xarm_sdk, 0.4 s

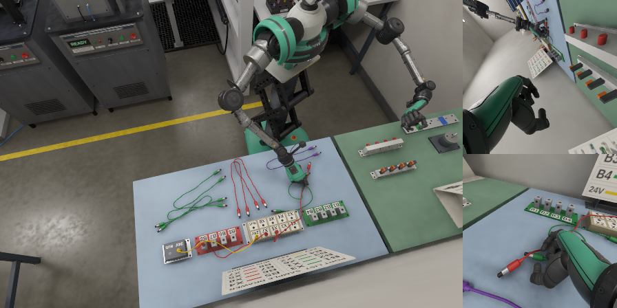R 462 -335 847, 20 47 -86, 93 -36 2, 17, tips 18 24 106, 17 70 107, 6 43 74, -10 40 66, -22 39 59. L 660 120 1060, 85 -49 -18, 50 87 1, 15, tips 17 -26 106, 18 -67 107, 6 -43 74, -10 -40 66, -21 -39 60. Base. Camera 636 -903 2021, -38 27 -88, 62 78 -3
right.set_servo_cartesian([461.7, -334.7, 847.1, 178.9, -30.4, 69.2])
right.set_gripper_position(149)
right.move_thumb(17.6, 24.5, 106.2)
right.move_index(17.4, 69.6, 106.9)
right.move_middle(6.3, 43.1, 74.0)
right.move_ring(-9.7, 40.2, 66.1)
right.move_little(-21.6, 39.2, 59.2)
left.set_servo_cartesian([659.7, 120.2, 1059.8, 176.8, 79.9, 146.9])
left.set_gripper_position(128)
left.move_thumb(17.5, -25.9, 106.5)
left.move_index(17.5, -67.4, 107.3)
left.move_middle(6.2, -43.4, 74.4)
left.move_ring(-9.7, -40.3, 66.4)
left.move_little(-21.2, -39.0, 59.7)
base.move(0.0, 0.0, 0.0)

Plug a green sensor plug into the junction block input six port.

right.set_servo_cartesian([460.4, -335.0, 842.6, 179.4, -30.2, 68.9])
right.set_gripper_position(99)
right.move_thumb(17.6, 29.5, 106.2)
right.move_index(16.7, 69.0, 107.3)
right.move_middle(6.3, 43.6, 73.4)
right.move_ring(-9.8, 39.9, 65.4)
right.move_little(-21.5, 39.2, 59.3)
left.set_servo_cartesian([660.9, 119.6, 1058.9, 177.0, 79.8, 147.0])
left.set_gripper_position(132)
left.move_index(17.2, -68.2, 107.4)
left.move_middle(6.1, -43.4, 74.9)
left.move_ring(-9.7, -40.4, 66.5)
left.move_little(-21.0, -39.2, 60.0)
